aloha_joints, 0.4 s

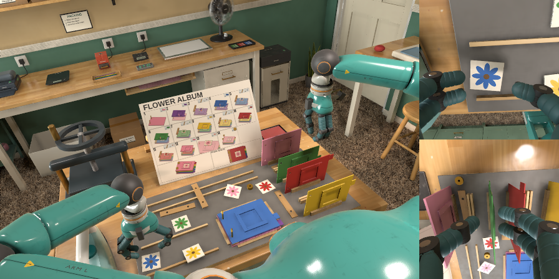R joints 97 75 -68 99 -77 96 48, 474 -275 1064, 1 1 -100, -100 1 -1, 22, tips 0 -20 145, 12 19 146, -12 19 147. L joints 102 90 -99 125 -84 70 -44, 373 312 938, 0 1 -100, -12 -99 -1, 51, tips 0 34 132, 12 -34 133, -12 -34 133. Torso joints 471. Base. Camera -157 262 1638, 78 -23 -59, -35 -93 -10
[1.785, 1.577, -1.723, 2.176, -1.465, 1.227, -0.769, 0.40, 0.000, 0.034, 0.132, 0.012, -0.034, 0.133, -0.012, -0.034, 0.133, 1.699, 1.309, -1.190, 1.722, -1.340, 1.683, 0.831, 0.18, 0.000, -0.020, 0.145, 0.012, 0.019, 0.146, -0.012, 0.019, 0.147, 0.471, 0.000, 0.000, 0.000]

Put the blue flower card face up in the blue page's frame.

[1.782, 1.586, -1.722, 2.174, -1.467, 1.233, -0.805, 0.41, 0.000, 0.035, 0.132, 0.012, -0.033, 0.133, -0.012, -0.034, 0.133, 1.699, 1.308, -1.191, 1.722, -1.340, 1.683, 0.831, 0.17, 0.000, -0.020, 0.145, 0.012, 0.019, 0.146, -0.012, 0.019, 0.147, 0.471, 0.000, 0.000, 0.000]
